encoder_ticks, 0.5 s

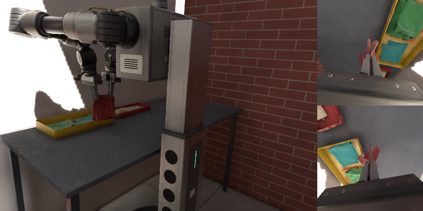R joints 97 -2 -105 120 -69 -4 124, 355 11 194, 1 9 -100, -100 6 0, 3. L joints 94 23 -104 134 -67 -10 105, 359 105 193, -1 -21 -98, 100 -5 0, 5. Torso joints 801. Base. Camera -551 813 448, 57 -79 -25, -80 -59 4
3154,2028,850,3412,1267,1999,3455,3,3112,2314,860,3576,1291,1936,3243,5,801,0,0,2048

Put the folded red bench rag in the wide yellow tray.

3113,2018,822,3402,1273,1953,3450,0,3065,2309,840,3562,1295,1885,3217,7,801,0,0,2048
